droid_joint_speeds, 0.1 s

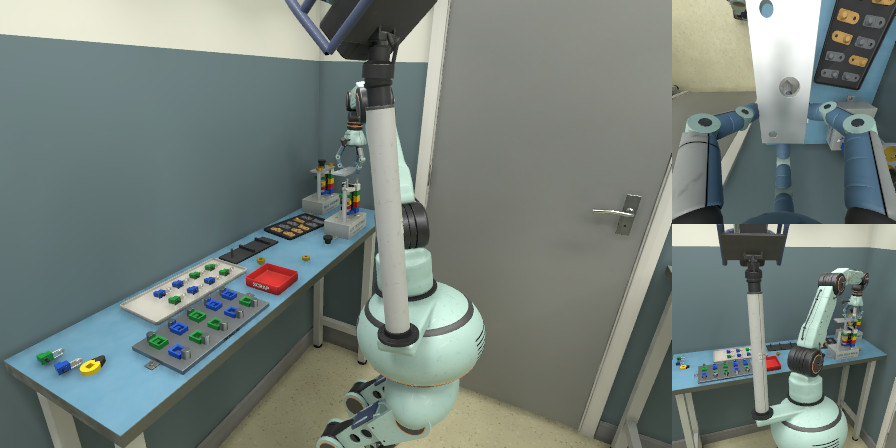R joints 58 30 64 9 82 -27, 320 -470 253, 1 3 -100, 85 -52 -1, 51, tips 0 -37 146, 30 17 146, -26 14 145. Torso joints 244. Base. Camera -291 897 597, 41 -84 -36, -89 -45 3

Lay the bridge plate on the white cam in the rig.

[0.03, 0.15, -0.13, 0.00, -0.02, -0.03, 0.75, 0.000, 0.000, 0.000, 0.000, 0.000, 0.000, 0.000, 0.000, 0.000, 0.000, 0.000, 0.000, 0.00]
